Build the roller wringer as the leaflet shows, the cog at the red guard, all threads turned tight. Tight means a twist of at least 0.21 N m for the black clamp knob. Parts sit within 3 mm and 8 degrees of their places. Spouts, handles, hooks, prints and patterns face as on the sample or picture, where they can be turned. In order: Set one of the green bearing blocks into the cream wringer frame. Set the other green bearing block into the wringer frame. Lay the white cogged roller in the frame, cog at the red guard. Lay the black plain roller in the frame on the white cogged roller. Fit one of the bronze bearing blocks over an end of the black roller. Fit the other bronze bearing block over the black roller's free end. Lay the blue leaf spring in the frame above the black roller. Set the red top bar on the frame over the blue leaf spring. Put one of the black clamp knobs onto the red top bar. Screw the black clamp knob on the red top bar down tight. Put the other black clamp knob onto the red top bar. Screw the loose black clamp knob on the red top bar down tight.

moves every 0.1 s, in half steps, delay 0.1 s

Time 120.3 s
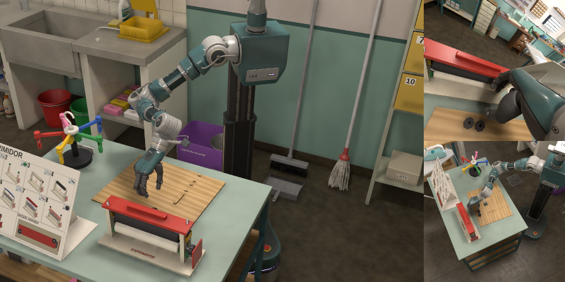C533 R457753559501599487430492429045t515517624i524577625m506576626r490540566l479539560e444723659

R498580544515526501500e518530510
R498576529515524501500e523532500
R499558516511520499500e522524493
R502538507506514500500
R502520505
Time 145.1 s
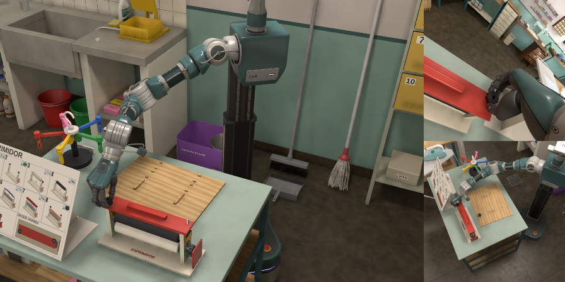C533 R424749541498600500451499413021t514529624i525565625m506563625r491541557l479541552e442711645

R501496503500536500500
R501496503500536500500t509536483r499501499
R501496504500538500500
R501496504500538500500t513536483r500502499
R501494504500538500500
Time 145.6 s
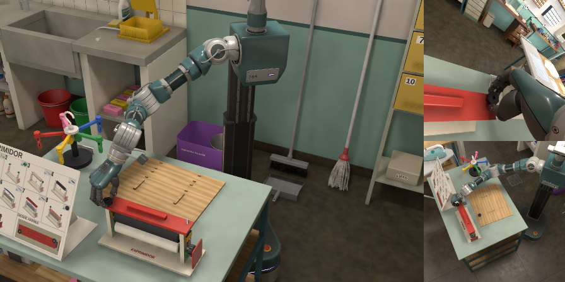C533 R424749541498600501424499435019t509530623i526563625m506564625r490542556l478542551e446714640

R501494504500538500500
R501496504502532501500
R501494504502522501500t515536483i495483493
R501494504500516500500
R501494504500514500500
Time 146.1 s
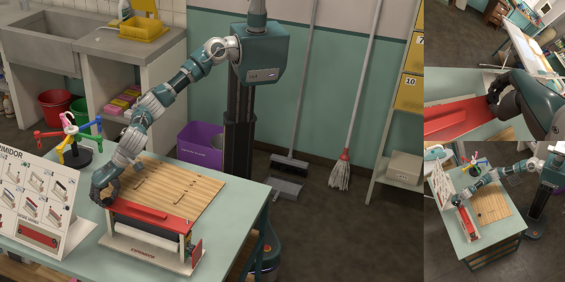C533 R424749541498600501409499459019t509530623i526563625m506564625r490543556l478542551e451716633

R501494504500512500500t517536483
R501494504500514500500
R501494504500514500500
R501496504500514500500t518537482i496482493
R503498503500496500500
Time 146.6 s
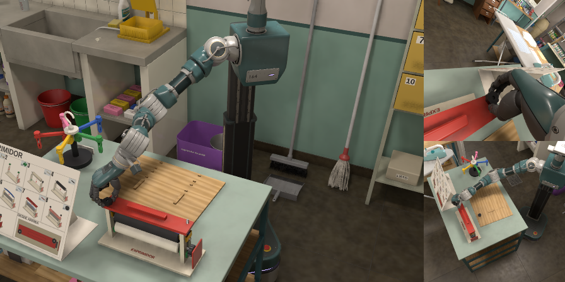C533 R424749541499600501405499470019t510529623i524564625m506564625r490543556l478542551e453716631

hold
hold
R501498503
hold
Rt511522493i498489497m500491497
Rt501502500i500499500m500499500
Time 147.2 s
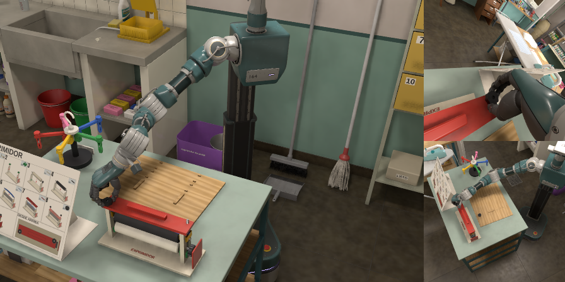C533 R423749541499600501405499467020t511529624i523564625m506563624r490543556l478542551e453716631

Rt500499500i500501500m500501500
Rt500499500i500502500m500501500
Rt501499500i500502500m500502500
Rt501498500i500503500m500503500
Rt503492500i500508500m500509500r500499502l500499501
Rt504489500i500510500m500511500r500498506l501498505
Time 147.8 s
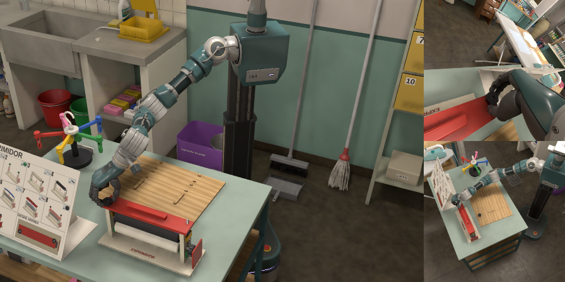C533 R423749541499600501405499468026t511526624i524567625m506566625r490543556l478542551e453716631

Rt503492500i500507500m500508500r500498504l500498504
Rt502497500r500497504l501498504
Rr500498504l500499504
Rl501499504
R503490503l500500503
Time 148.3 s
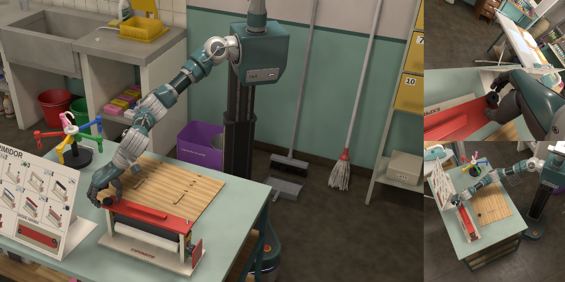C533 R424749541499600501405499468045t514517624i524576625m506576625r490540562l478539556e453716631

R503476503r500500502
R502462507498498499500
R506454513498494499500r500501501
R513458524496492499500r500501501
R525474538492490497500
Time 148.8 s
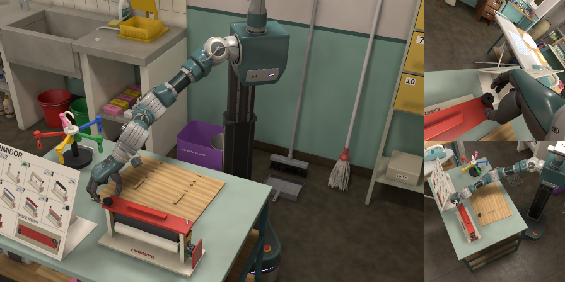C533 R424742542499600501406499466045t515517624i524576625m506576625r490539565l478539559e451714632

R540492550491488497500
R556512559489486496500
R565530558491486497500
R571544552493488496500
R572554542497490497500
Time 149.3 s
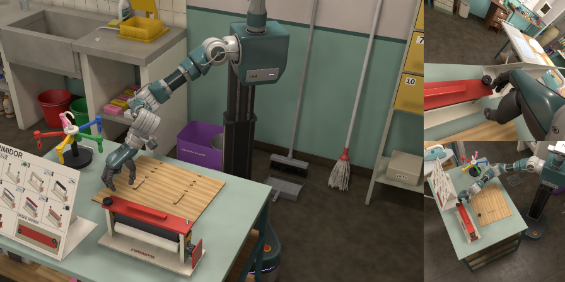C533 R436742554501600492410498456045t515517624i524576625m506576625r490540566l478539559e445719648

R571562535500494500500e510532531
R569568528506496502500
R569572521508498501500
R565570514509498503500
R556570509509500503500
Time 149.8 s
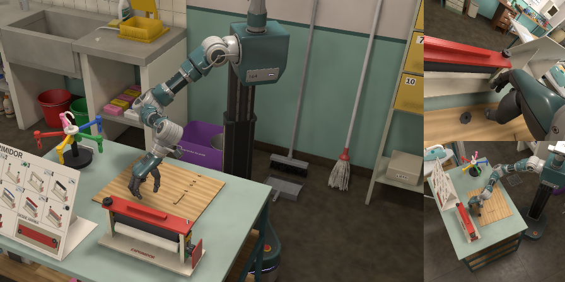C533 R454760563502600493413499451045t515517624i524576625m506576625r490540566l478539559e448728656

R542564506509500503500
R527548503
R512528502502500501500
R505510504
hold
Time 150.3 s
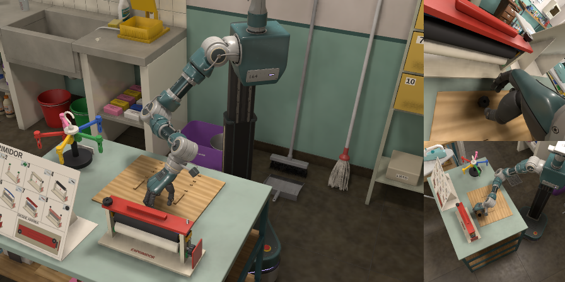C533 R464774564500600500413500451045t515517624i524576625m506576625r490540566l478539559e455735654

hold
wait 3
R502500501
R503500499
hold
hold
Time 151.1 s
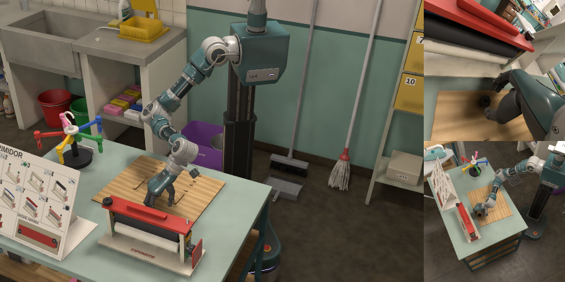C533 R464775564500600500413500451045t515517624i524576625m506576625r490540566l478539559e456735653

hold
R501508504
R501520504502498501500
R501530504
R501532503e501502503
R501528503499500502500
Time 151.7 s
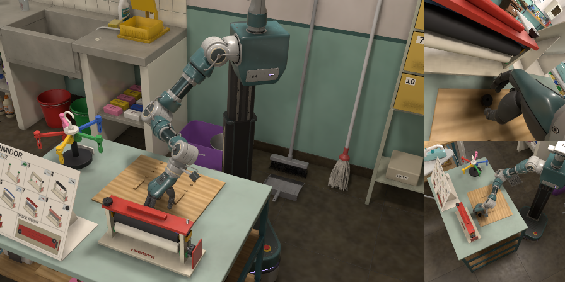C533 R464779564500600501414500450045t515517624i524576625m506576625r490540566l478539559e456736654

R501522503
R501512503
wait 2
Rt500503500i500498500m500498500
Rt500505500i500495500m500496500
Rm500496500
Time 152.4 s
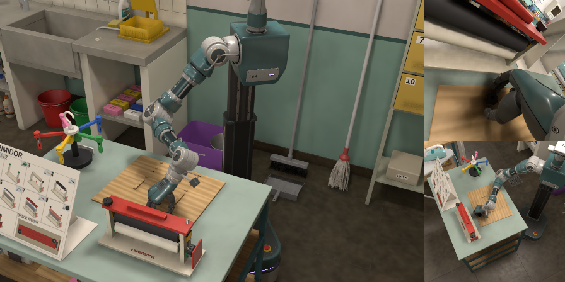C533 R464784564499600501414500450044t515517624i524576625m506576625r490540566l478539559e457737655

Rt500504500i500496500m500496500
Rt500504500i500496500m500496500
Ri500496500m500496500
Rt500504500i500496500m500496500
Rt500504500i500496500m500496500
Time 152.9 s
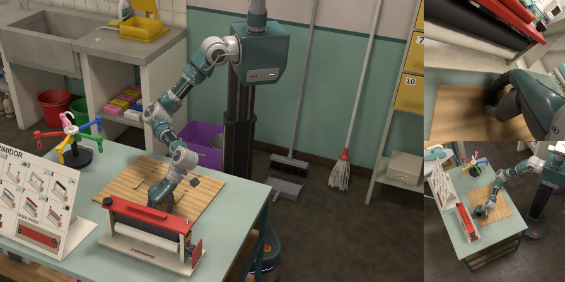C533 R464784564499600501414500450031t515524624i524569625m506569625r490540566l478539559e457737654

Rt500504500i500496500m500496500
Rt500499500i500498500m500496500
Ri500501500m500495500
Rt501505499i500498499m500499499
Rt501512498i499496499m500499499r500500498l501500498
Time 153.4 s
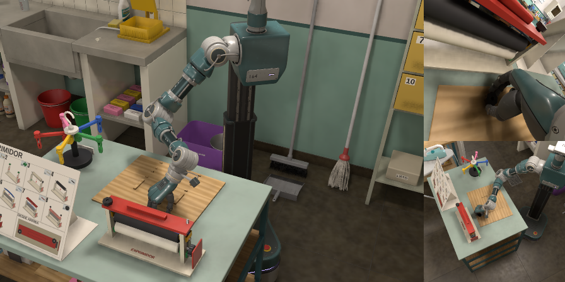C533 R464784564499600501414500450026t515524624i524566625m506564625r490540566l478539559e457737654

Rt501514497i499495499m500499499r500500497
Rt500509498l501501497
Rt501509498i499494499m500496499r500500497
Rm500495498r500500497l501500498
Rl500500498
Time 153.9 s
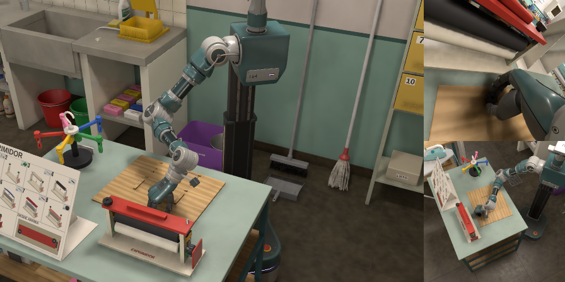C533 R464784564499600501414500450023t515528624i524566625m506565625r490540563l479540556e457737654

Rr500500497l500500498
R501496503t501510497i499494498l500500498
R501484503r500501497l500501498
R504468499500496500500t501511497i499493498l500501498
R513452487501484503500l500501498
